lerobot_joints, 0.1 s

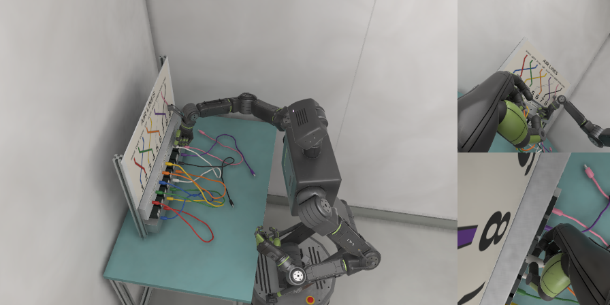R joints 57 53 -46 88 66 -87 142, 576 -324 169, 51 59 -63, -15 -66 -74, 1, tips 16 35 106, 18 57 110, 7 45 63, -10 43 55, -22 42 51. L joints -48 14 29 134 143 -62 -30, 207 180 250, 8 -99 9, -87 -11 -49, 17, tips 17 -25 106, 17 -69 108, 6 -44 75, -10 -40 66, -21 -39 59. Torso joints 454. Base. Camera 389 1038 1746, -3 -64 -77, -100 7 -2
{"right_j1.pos": 57.4, "right_j2.pos": 53.3, "right_j3.pos": -46.5, "right_j4.pos": 88.2, "right_j5.pos": 66.2, "right_j6.pos": -86.6, "right_j7.pos": 142.1, "right_grip.pos": 1, "right_thumb_x.pos": 15.8, "right_thumb_y.pos": 35.2, "right_thumb_z.pos": 106.3, "right_index_x.pos": 18.1, "right_index_y.pos": 57.4, "right_index_z.pos": 110.1, "right_middle_x.pos": 6.7, "right_middle_y.pos": 44.8, "right_middle_z.pos": 62.6, "right_ring_x.pos": -10.0, "right_ring_y.pos": 43.3, "right_ring_z.pos": 55.5, "right_little_x.pos": -21.8, "right_little_y.pos": 41.7, "right_little_z.pos": 50.9, "left_j1.pos": -48.3, "left_j2.pos": 13.6, "left_j3.pos": 28.5, "left_j4.pos": 134.4, "left_j5.pos": 142.6, "left_j6.pos": -62.1, "left_j7.pos": -30.3, "left_grip.pos": 18, "left_thumb_x.pos": 16.7, "left_thumb_y.pos": -24.5, "left_thumb_z.pos": 106.0, "left_index_x.pos": 17.0, "left_index_y.pos": -69.0, "left_index_z.pos": 107.8, "left_middle_x.pos": 6.4, "left_middle_y.pos": -43.8, "left_middle_z.pos": 74.5, "left_ring_x.pos": -9.8, "left_ring_y.pos": -40.1, "left_ring_z.pos": 65.8, "left_little_x.pos": -21.4, "left_little_y.pos": -39.1, "left_little_z.pos": 59.3, "t1.pos": 454.5, "forward.pos": 0.0, "left.pos": 0.0, "turn_left.pos": 0.0}

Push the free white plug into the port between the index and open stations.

{"right_j1.pos": 61.4, "right_j2.pos": 50.2, "right_j3.pos": -50.5, "right_j4.pos": 87.0, "right_j5.pos": 59.4, "right_j6.pos": -91.5, "right_j7.pos": 142.6, "right_grip.pos": 0, "right_thumb_x.pos": 21.6, "right_thumb_y.pos": 57.9, "right_thumb_z.pos": 88.9, "right_index_x.pos": 25.8, "right_index_y.pos": 26.5, "right_index_z.pos": 84.5, "right_middle_x.pos": 6.7, "right_middle_y.pos": 44.6, "right_middle_z.pos": 62.3, "right_ring_x.pos": -9.9, "right_ring_y.pos": 42.8, "right_ring_z.pos": 55.7, "right_little_x.pos": -21.4, "right_little_y.pos": 41.5, "right_little_z.pos": 51.7, "left_j1.pos": -48.0, "left_j2.pos": 13.7, "left_j3.pos": 28.4, "left_j4.pos": 134.3, "left_j5.pos": 142.5, "left_j6.pos": -61.9, "left_j7.pos": -30.2, "left_grip.pos": 18, "left_thumb_x.pos": 16.6, "left_thumb_y.pos": -24.4, "left_thumb_z.pos": 106.1, "left_index_x.pos": 16.6, "left_index_y.pos": -69.0, "left_index_z.pos": 107.8, "left_middle_x.pos": 6.4, "left_middle_y.pos": -43.9, "left_middle_z.pos": 74.8, "left_ring_x.pos": -9.8, "left_ring_y.pos": -40.1, "left_ring_z.pos": 65.9, "left_little_x.pos": -20.9, "left_little_y.pos": -39.0, "left_little_z.pos": 58.7, "t1.pos": 454.5, "forward.pos": 0.1, "left.pos": 0.0, "turn_left.pos": 0.0}
